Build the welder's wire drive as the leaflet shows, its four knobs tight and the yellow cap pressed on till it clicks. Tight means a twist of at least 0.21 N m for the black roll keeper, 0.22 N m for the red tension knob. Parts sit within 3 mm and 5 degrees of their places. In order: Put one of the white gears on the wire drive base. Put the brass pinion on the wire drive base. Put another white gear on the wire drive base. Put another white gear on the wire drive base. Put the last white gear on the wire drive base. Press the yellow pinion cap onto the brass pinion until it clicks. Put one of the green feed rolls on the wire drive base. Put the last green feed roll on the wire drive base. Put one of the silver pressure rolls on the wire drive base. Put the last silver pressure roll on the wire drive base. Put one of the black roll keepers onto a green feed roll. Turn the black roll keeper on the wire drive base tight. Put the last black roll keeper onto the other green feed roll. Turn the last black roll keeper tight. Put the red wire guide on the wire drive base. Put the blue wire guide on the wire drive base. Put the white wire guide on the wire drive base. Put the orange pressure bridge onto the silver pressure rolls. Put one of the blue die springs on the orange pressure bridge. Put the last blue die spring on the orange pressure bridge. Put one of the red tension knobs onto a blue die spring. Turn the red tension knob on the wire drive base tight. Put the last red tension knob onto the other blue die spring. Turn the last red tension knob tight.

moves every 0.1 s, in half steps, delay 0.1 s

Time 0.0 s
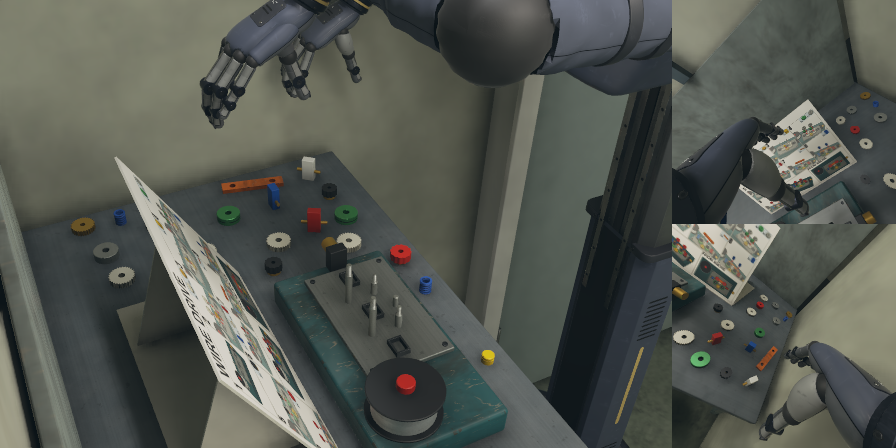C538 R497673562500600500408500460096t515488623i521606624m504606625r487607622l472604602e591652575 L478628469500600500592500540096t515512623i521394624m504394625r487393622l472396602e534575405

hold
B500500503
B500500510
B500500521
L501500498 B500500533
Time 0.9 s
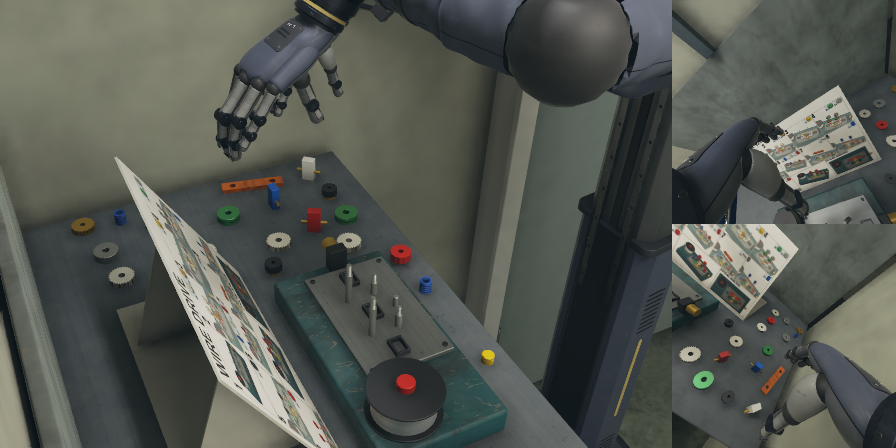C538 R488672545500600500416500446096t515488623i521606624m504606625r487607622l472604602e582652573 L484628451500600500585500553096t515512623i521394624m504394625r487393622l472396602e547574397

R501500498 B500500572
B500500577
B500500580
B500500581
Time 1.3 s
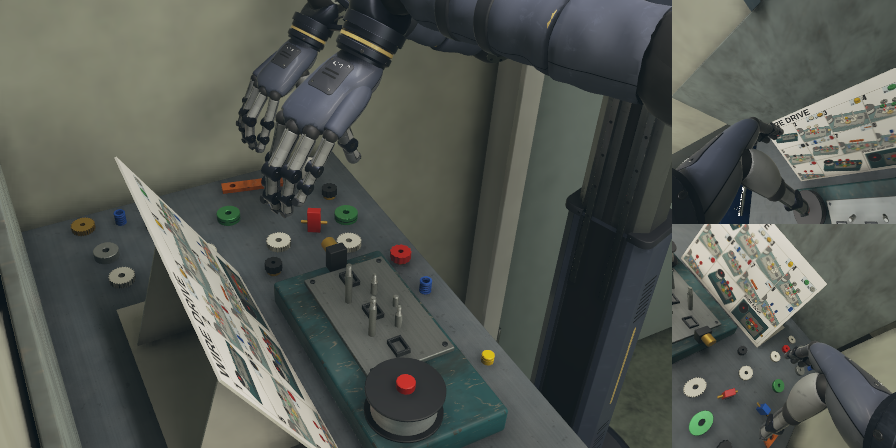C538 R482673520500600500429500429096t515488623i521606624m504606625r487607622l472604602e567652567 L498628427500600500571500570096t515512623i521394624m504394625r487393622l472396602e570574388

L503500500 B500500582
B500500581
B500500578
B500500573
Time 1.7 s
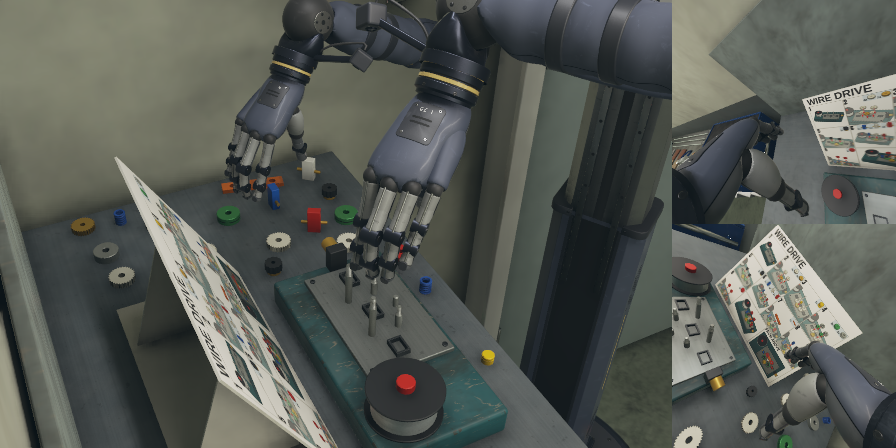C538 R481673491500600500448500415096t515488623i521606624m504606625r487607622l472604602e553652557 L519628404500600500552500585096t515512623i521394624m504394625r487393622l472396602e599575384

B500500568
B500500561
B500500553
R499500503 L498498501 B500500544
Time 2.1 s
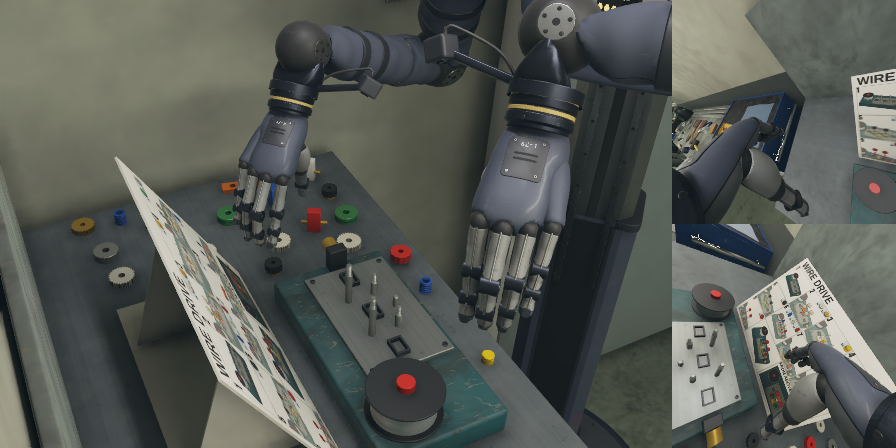C538 R485672468500600500466500406096t515488623i521606624m504606625r487607622l472604602e542652546 L539628390500600500535500594096t515512623i521394624m504394625r487393622l472396602e622575386

B500500534
B500500524
L496500502 B500500514
R499500503
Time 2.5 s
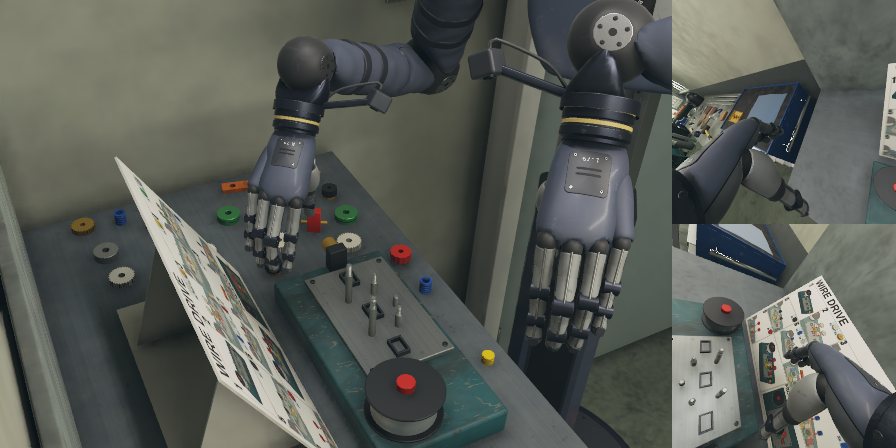C538 R489672457500600500474500403096t515488623i521606624m504606625r487607622l472604602e538652540 L550628385500600500526500597096t515512623i521394624m504394625r487393622l472396602e635574389

hold
L499500503
hold
hold
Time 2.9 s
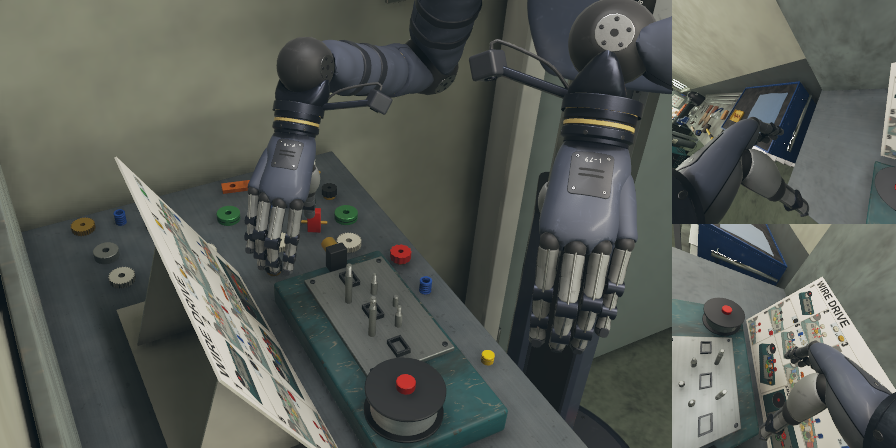C538 R489673457500600500475500403096t515488623i521606624m504606625r487607622l472604602e538652540 L550628385500600500526500597096t515512623i521394624m504394625r487393622l472396602e635574389

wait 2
Ri501500500r500494501l500499500
Ri502500500m501500500r500467498l502482507
Rm502500500r502438474l505451500
Ri502500500m502500500r502445453l507438474
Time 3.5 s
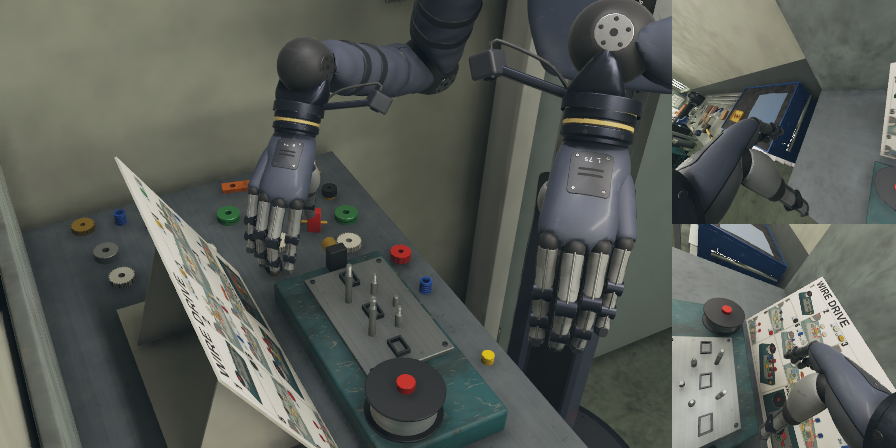C538 R489673457500600500475500403096t515488623i522605624m504606625r487595623l472600604e538652540 L550628385500600500526500597096t515512623i521394624m504394625r487393622l472396602e635574389

Rr503470452l505457455
Rl503484459
Rl500499480
hold
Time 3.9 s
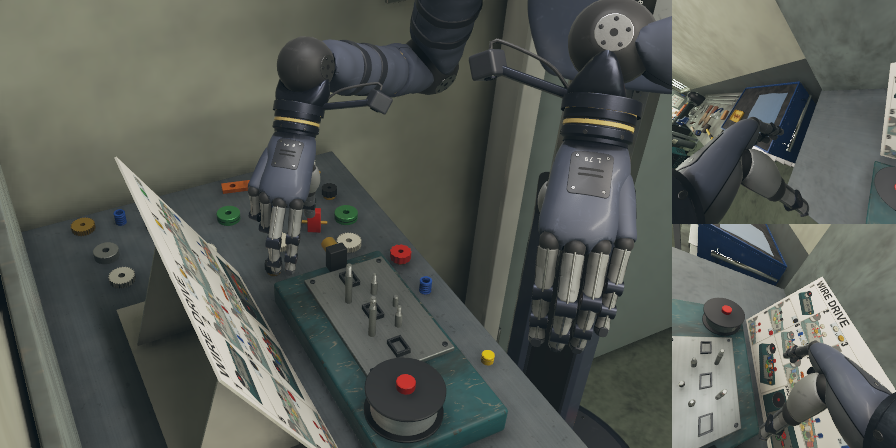C538 R489672457500600500475500403096t515488623i524605624m506606625r490540572l478538567e538652540 L550628385500600500526500597096t515512623i521394624m504394625r487393622l472396602e635574389

R499492503t500507501i500490501m500492500r500501496l500501498e490494508
R494478507500498500500t500512501i500485501m500488500e468484523
R485472517500494500500t500512501i500487500m500488500e456474535
R469482531500490500500t500513500i500489500m500488500
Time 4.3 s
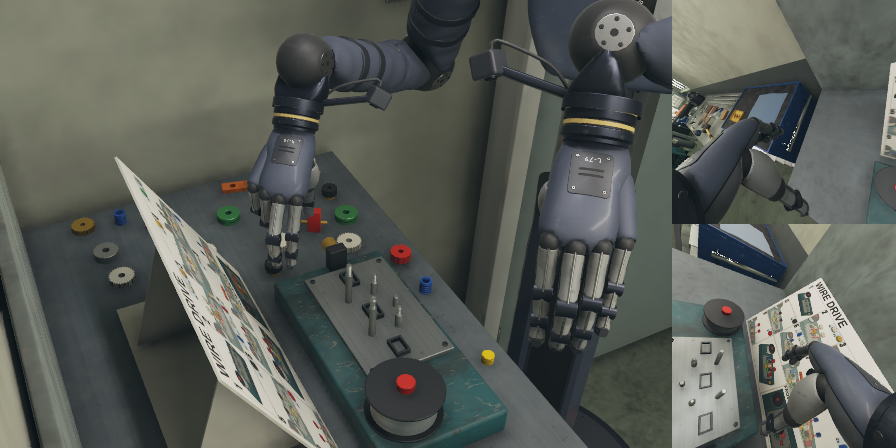C538 R489671457500600500475500403094t515492624i524599626m506602625r490540568l478539560e535650542 L550628385500600500526500597096t515512623i521394624m504394625r487393622l472396602e635574389

R456500547500488500500t500512500i500495500m500488500l501500500
R446516560500484500500t500506500i500494500m500489500
R439532569500480500500t500505500i500495500m500495500
R434542571500478500500t500504500i500498500
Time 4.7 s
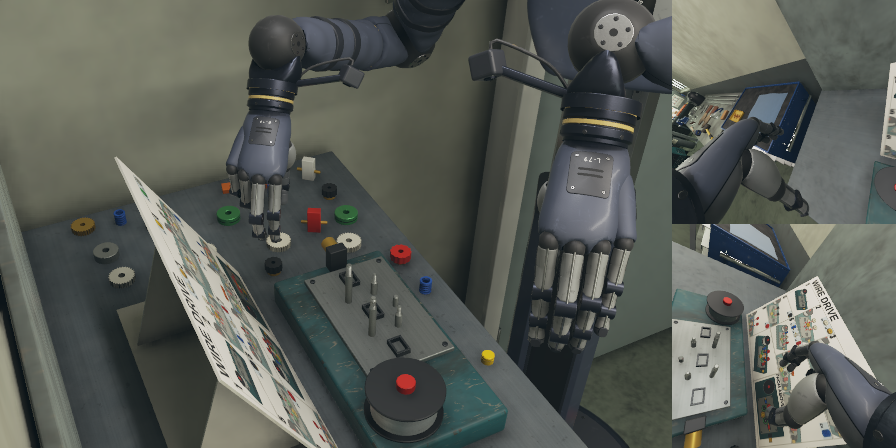C538 R480670467500600500484500401061t515508624i524585625m506584625r490541566l479539560e529644550 L550628385500600500526500597096t515512623i521394624m504394625r487393622l472396602e635574389

R434548573500480500500t501517499i499493500m500494499r500500498l500500498e481480516
R434552571500480500500t500502500i500499500m500499500r500499500l500500499e478486509
R435558571500480500500l500499500e471488503
R437560568501480502500r500500501l500500501
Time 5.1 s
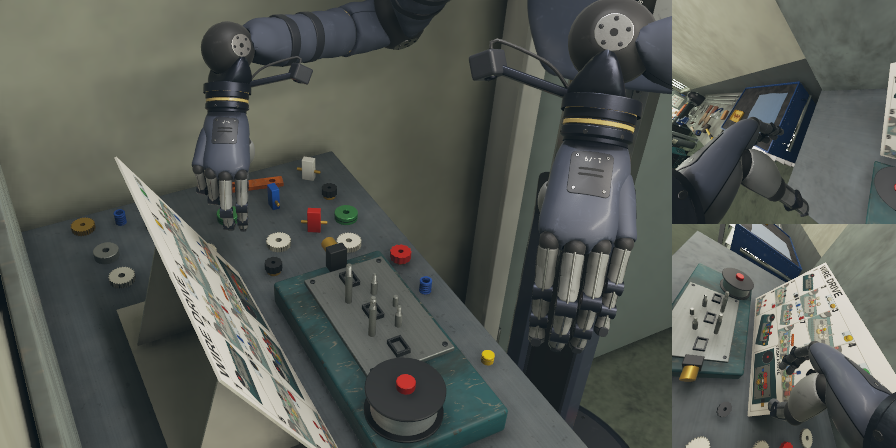C538 R466680482500600500500500400045t516519624i523579625m506579625r490540565l479539559e524639554 L550628385500600500526500597096t515512623i521394624m504394625r487393622l472396602e635574389

R443564563501480502500
R447566557501482502500
R456566547500486500500
R468560534502490499500
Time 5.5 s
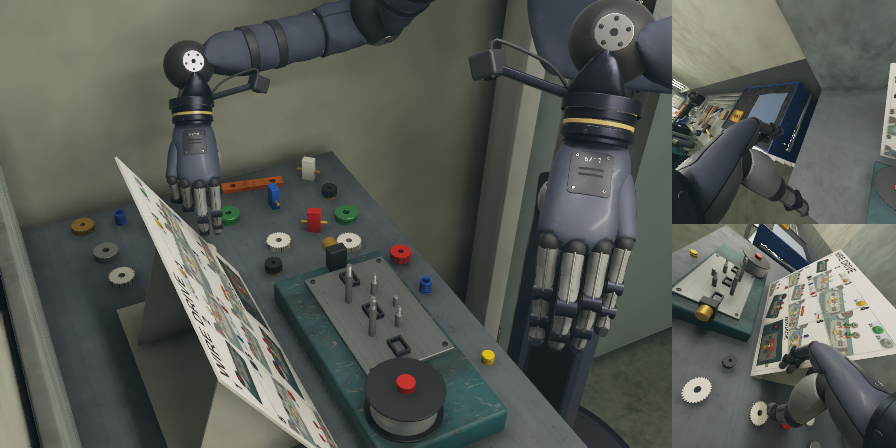C538 R453693495500600499514499401054t515512624i524581625m506581625r490540566l478539560e516637553 L550628385500600500526500597096t515512623i521394624m504394625r487393622l472396602e635574389

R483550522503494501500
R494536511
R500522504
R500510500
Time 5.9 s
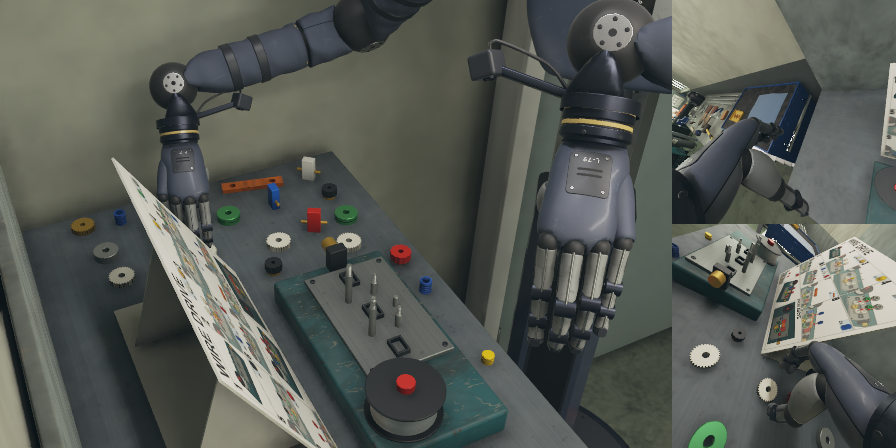C538 R448704501500600500519500402054t515512624i524581625m506581625r490540566l478539560e512639549 L550628385500600500526500597096t515512623i521394624m504394625r487393622l472396602e635574389

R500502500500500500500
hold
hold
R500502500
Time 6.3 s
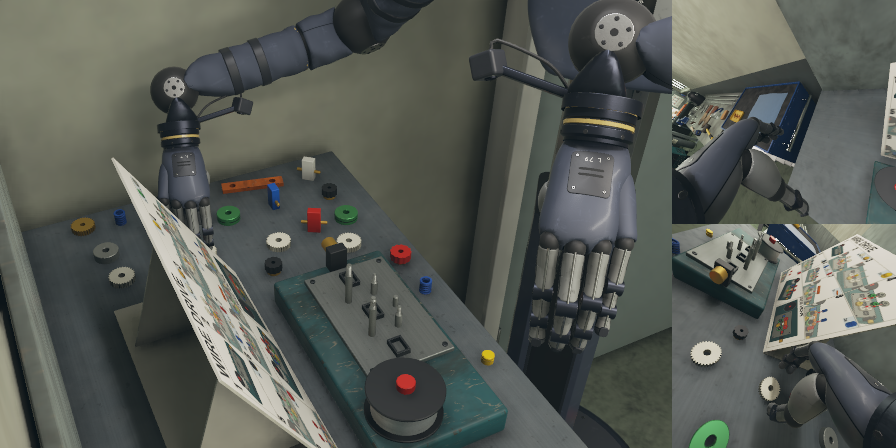C538 R448705501500600500519500402054t515512624i524581625m506581625r490540566l478539560e512639548 L550628385500600500526500597096t515512623i521394624m504394625r487393622l472396602e635574389

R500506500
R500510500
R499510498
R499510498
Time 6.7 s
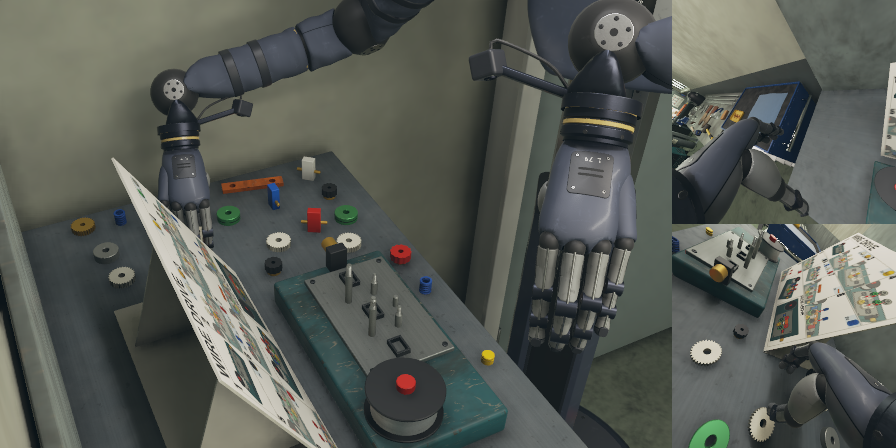C538 R448707501500600500519500402054t515512624i524581625m506581625r490540566l478539560e512639548 L550628385500600500526500597096t515512623i521394624m504394625r487393622l472396602e635574389

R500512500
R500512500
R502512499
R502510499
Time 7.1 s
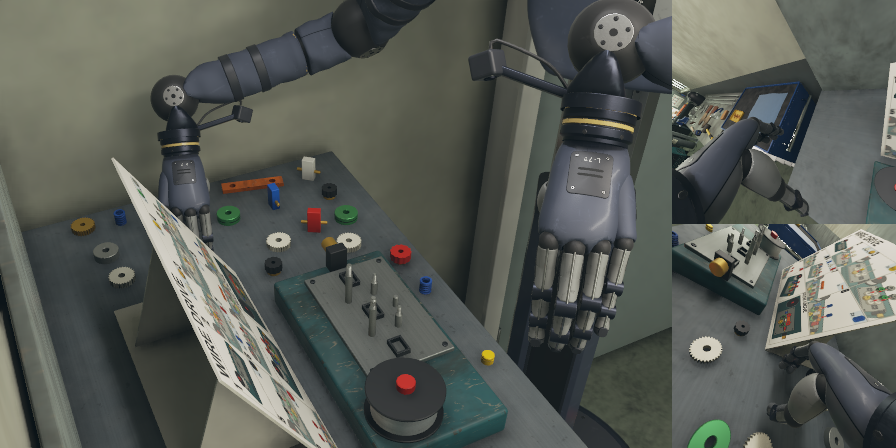C538 R448709501500600500519500402054t515512624i524581625m506581625r490540566l478539560e511640547 L550628385500600500526500597096t515512623i521394624m504394625r487393622l472396602e635574389

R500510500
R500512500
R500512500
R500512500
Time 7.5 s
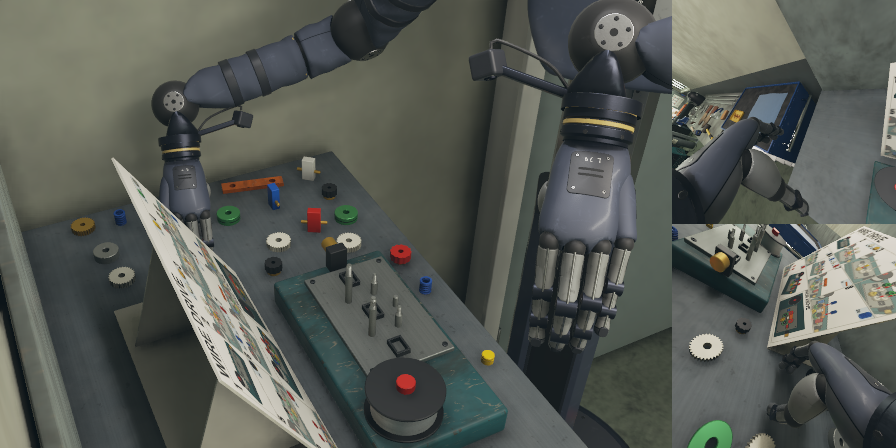C538 R448712501500600500519500402054t515512624i524581625m506581625r490540566l478539560e511641546 L550628385500600500526500597096t515512623i521394624m504394625r487393622l472396602e635574389

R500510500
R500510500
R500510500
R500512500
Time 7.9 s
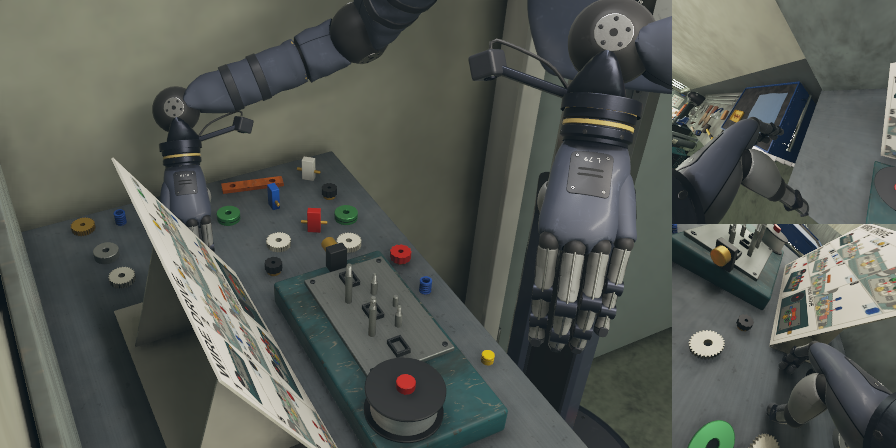C538 R448714501500600500519500402054t515512624i524581625m506581625r490540566l478539560e511641545 L550628385500600500526500597096t515512623i521394624m504394625r487393622l472396602e635574389

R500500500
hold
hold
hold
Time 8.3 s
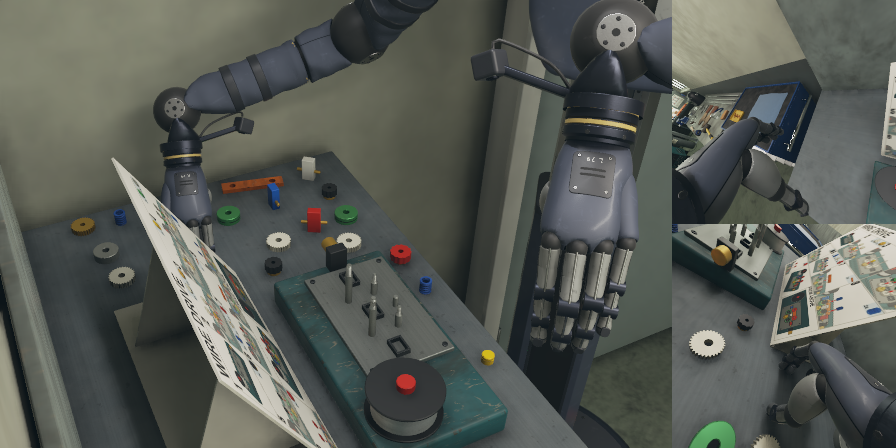C538 R448714501500600500519500402054t515512624i524581625m506581625r490540566l478539560e511641545 L550628385500600500526500597096t515512623i521394624m504394625r487393622l472396602e635574389

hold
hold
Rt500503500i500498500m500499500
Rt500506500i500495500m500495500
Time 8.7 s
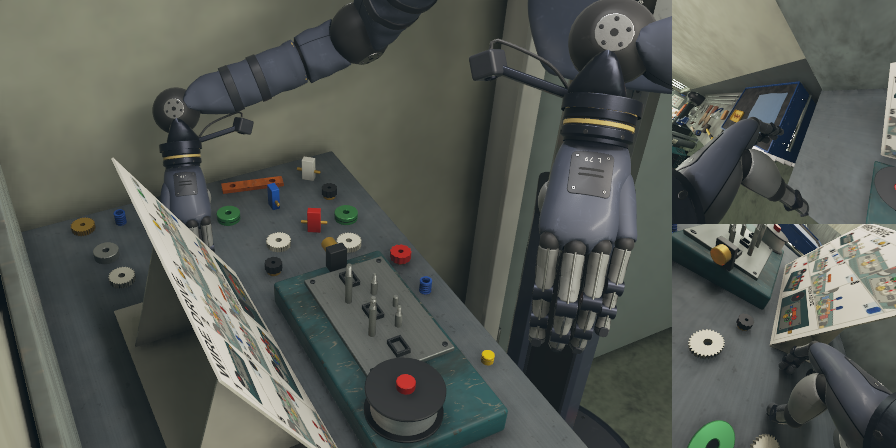C538 R448714501500600500519500402054t515512624i524581625m506581625r490540566l478539560e511641545 L550628385500600500526500597096t515512623i521394624m504394625r487393622l472396602e635574389

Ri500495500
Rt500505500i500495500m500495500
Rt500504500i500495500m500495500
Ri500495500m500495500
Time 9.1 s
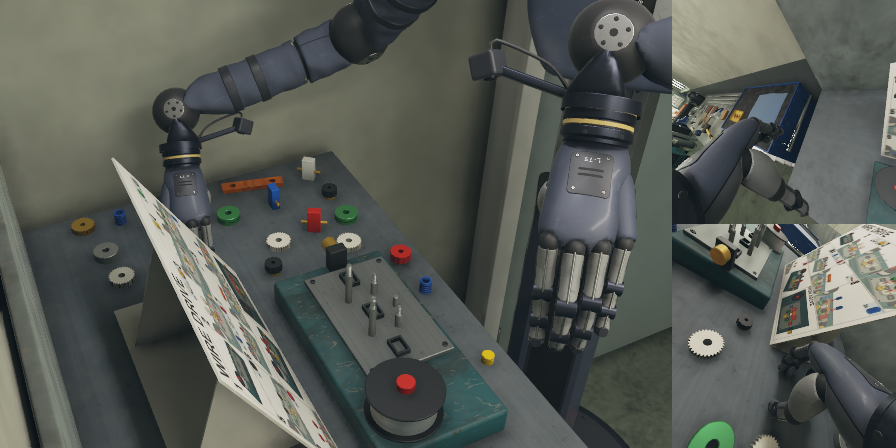C538 R448714500500600500519500402044t515518624i524576625m506577625r490540566l478539560e511641545 L550628385500600500526500597096t515512623i521394624m504394625r487393622l472396602e635574389

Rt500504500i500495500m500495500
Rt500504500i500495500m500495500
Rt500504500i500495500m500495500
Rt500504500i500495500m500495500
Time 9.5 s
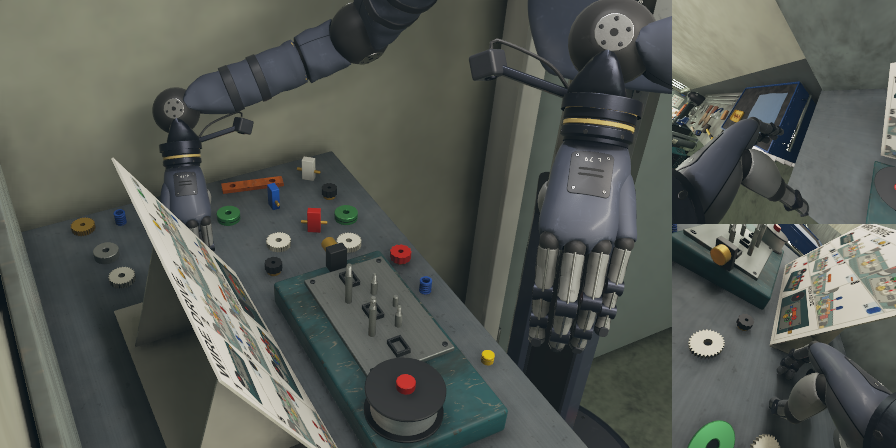C538 R448714501500600500519500402034t515521624i524570625m506570625r490540566l478539560e511641545 L550628385500600500526500597096t515512623i521394624m504394625r487393622l472396602e635574389

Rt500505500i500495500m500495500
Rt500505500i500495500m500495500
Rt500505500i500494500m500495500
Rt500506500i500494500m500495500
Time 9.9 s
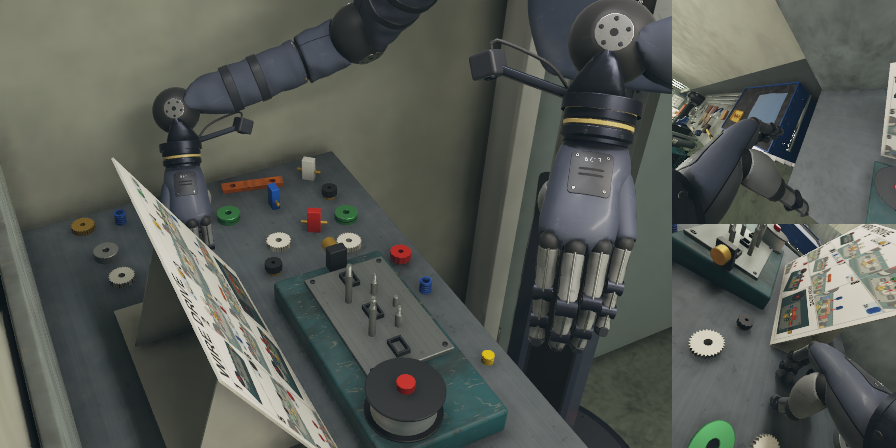C538 R448714501500600500519500402024t515525625i524564626m506564625r490540566l478539560e511641545 L550628385500600500526500597096t515512623i521394624m504394625r487393622l472396602e635574389

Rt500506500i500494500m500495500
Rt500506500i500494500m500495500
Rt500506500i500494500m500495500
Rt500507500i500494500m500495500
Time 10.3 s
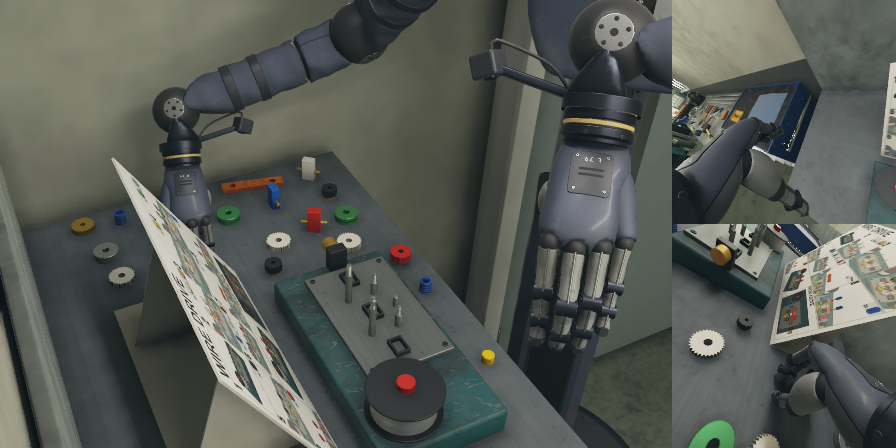C538 R448714501500600500519500402012t515531625i524557626m506558625r490540566l478539560e511641545 L550628385500600500526500597096t515512623i521394624m504394625r487393622l472396602e635574389

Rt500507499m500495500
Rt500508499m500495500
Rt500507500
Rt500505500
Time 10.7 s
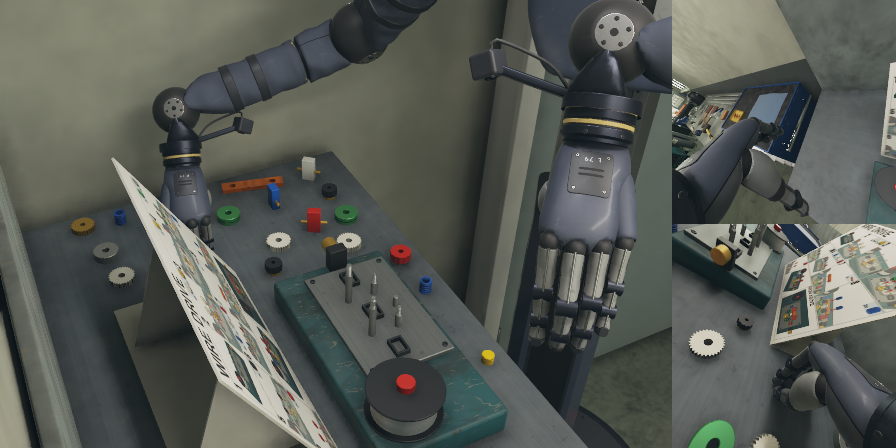C538 R448714501500600500519500402000t515538625i524551626m506552626r490540566l478539560e511641545 L550628385500600500526500597096t515512623i521394624m504394625r487393622l472396602e635574389

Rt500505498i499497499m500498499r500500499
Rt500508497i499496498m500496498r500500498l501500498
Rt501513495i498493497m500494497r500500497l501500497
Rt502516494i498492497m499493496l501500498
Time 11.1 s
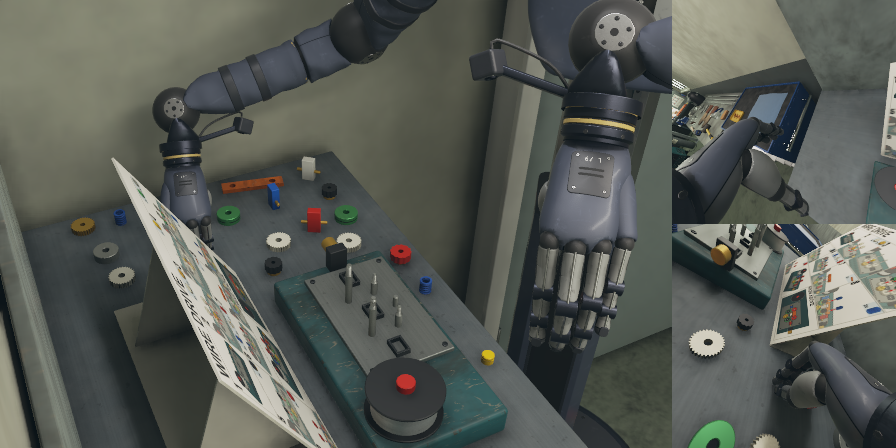C538 R448714501500600500519500402000t515541624i524550625m506550625r490540566l478539559e511641545 L550628385500600500526500597096t515512623i521394624m504394625r487393622l472396602e635574389

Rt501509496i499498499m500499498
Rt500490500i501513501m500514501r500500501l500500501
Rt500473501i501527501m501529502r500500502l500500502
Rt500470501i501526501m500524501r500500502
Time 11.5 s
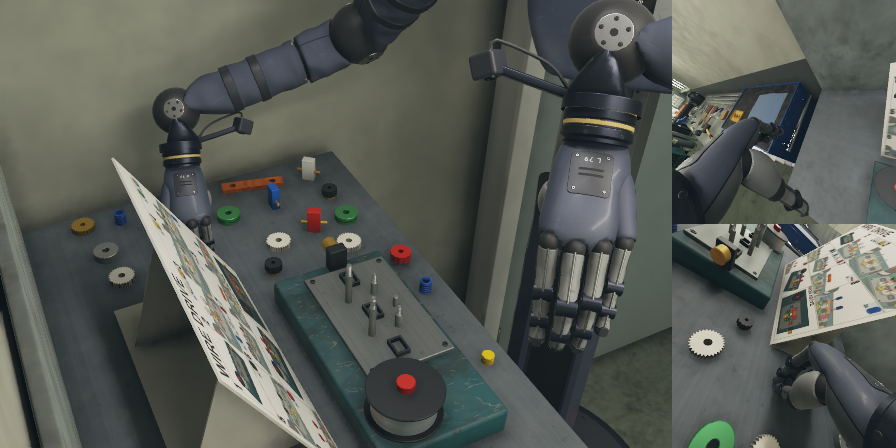C538 R448714501500600500519500402001t515540623i524555625m506557625r490540564l479539558e511641545 L550628385500600500526500597096t515512623i521394624m504394625r487393622l472396602e635574389

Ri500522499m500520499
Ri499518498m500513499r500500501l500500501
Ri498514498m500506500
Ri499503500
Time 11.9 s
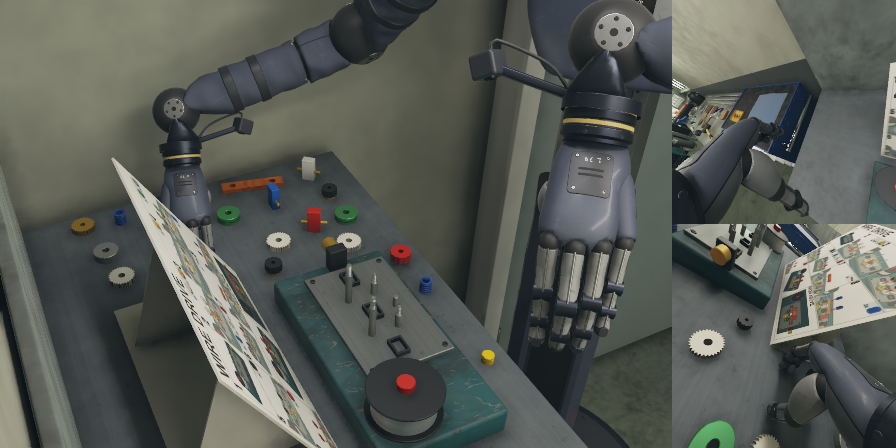C538 R448714501500600500519500402055t515513624i524584625m506582625r490540566l478539559e511641545 L550628385500600500526500597096t515512623i521394624m504394625r487393622l472396602e635574389

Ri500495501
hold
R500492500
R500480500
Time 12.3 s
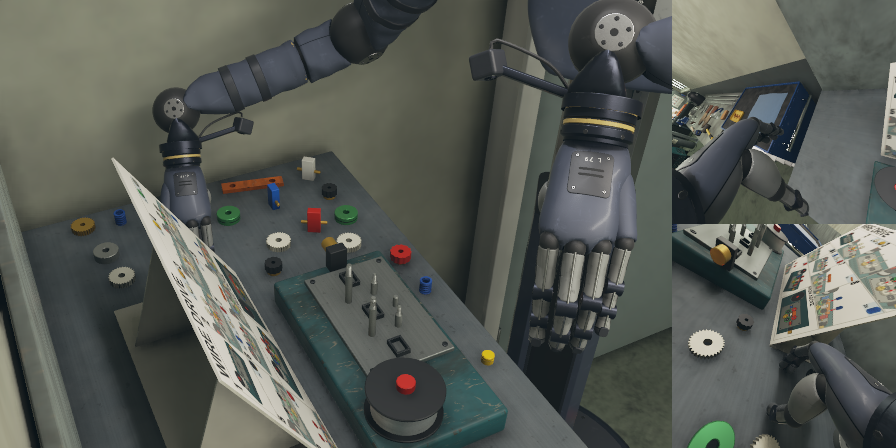C538 R448714500500600500519500402055t515512624i524582625m506582625r490540566l478539560e511641545 L550628385500600500526500597096t515512623i521394624m504394625r487393622l472396602e635574389

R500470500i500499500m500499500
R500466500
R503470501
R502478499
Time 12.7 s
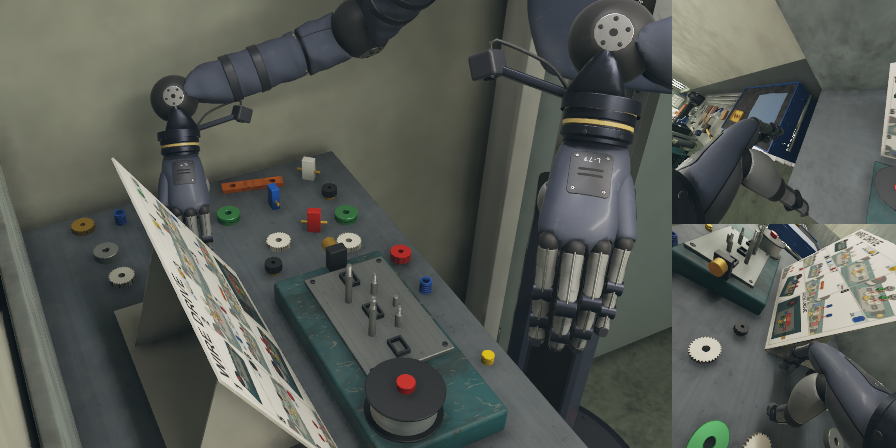C538 R448708500500600500519500402054t515512624i524581625m506582625r490540566l478539560e511640547 L550628385500600500526500597096t515512623i521394624m504394625r487393622l472396602e635574389

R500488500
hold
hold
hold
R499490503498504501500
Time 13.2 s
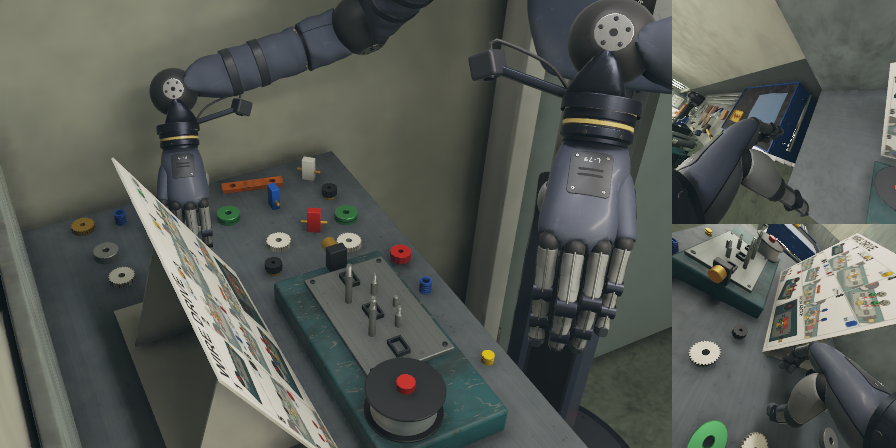C538 R448706501500600500519500402054t515512624i524581625m506582625r490540566l478539560e511639548 L550628385500600500526500597096t515512623i521394624m504394625r487393622l472396602e635574389

R498482507498510501500
R498482512500516500500
R496488517500522500500
R495490519500528500500
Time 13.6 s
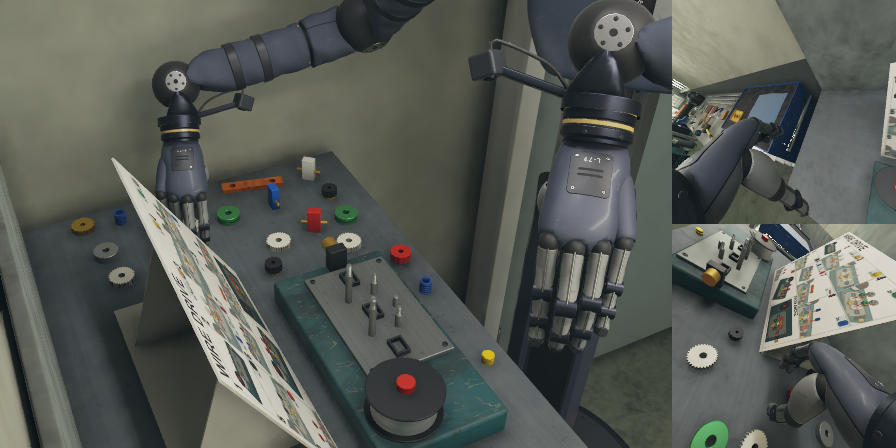C538 R447703502500600500512500401054t515512624i524581625m506582625r490540566l478539560e513639550 L550628385500600500526500597096t515512623i521394624m504394625r487393622l472396602e635574389

R494492522500534500500
R492494524500536500500
R492498524500538500500
R492498524500538500500
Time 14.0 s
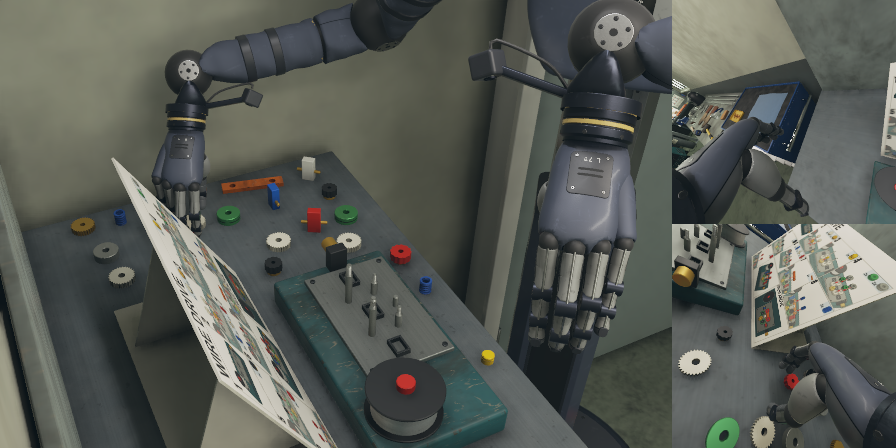C538 R446701506500600499489499401054t515512624i524581625m506582625r490540566l478539560e519639552 L550628385500600500526500597096t515512623i521394624m504394625r487393622l472396602e635574389

R492500524500538500500
R492500524500536500500
R492502524501536502500
R492502524501536502500
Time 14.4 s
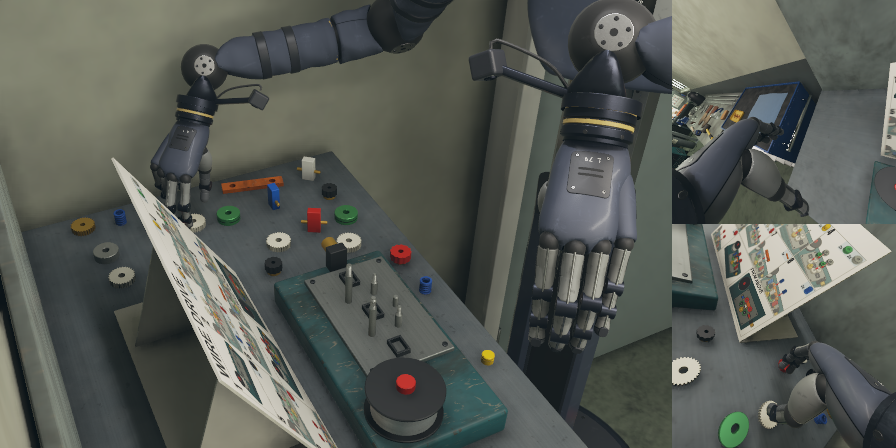C538 R444701511500600499462499408054t515512624i524581625m506582625r490540566l478539560e526641553 L550628385500600500526500597096t515512623i521394624m504394625r487393622l472396602e635574389

R494504522500538500500
R494506522500536500500
R494508522500532500500
R494510517500528500500
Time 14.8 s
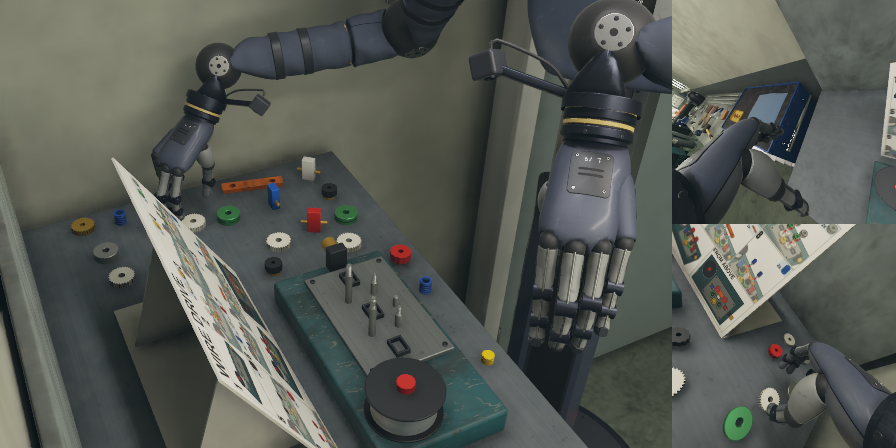C538 R443702516500600499438499421054t515512624i524581625m506582625r490540566l478539560e532643552 L550628385500600500526500597096t515512623i521394624m504394625r487393622l472396602e635574389

R494514513500522500500
R495516510501514502500
R498516507503508501500
R501510502502504499500
